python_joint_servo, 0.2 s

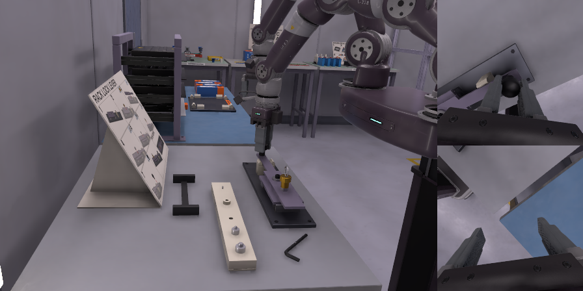R joints 46 12 38 97 0 33 72, 305 -441 169, -1 1 -100, 88 -47 -1, 94. L joints -54 50 18 75 0 36 -166, 338 -196 77, 0 0 -100, -65 -76 0, 30. Torso joints 808. Base. Camera 603 834 419, -12 -94 -31, -99 11 5
right.servo_j([0.801, 0.203, 0.671, 1.694, 0.003, 0.583, 1.255])
right.gripper.move(0.094)
left.servo_j([-0.945, 0.880, 0.315, 1.312, -0.004, 0.628, -2.899])
left.gripper.move(0.030)
torso.move(0.808)
base.move(0.000, 0.000, 0.000)

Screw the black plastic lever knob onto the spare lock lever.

left.servo_j([-0.945, 0.882, 0.314, 1.309, -0.004, 0.632, -2.890])
left.gripper.move(0.044)
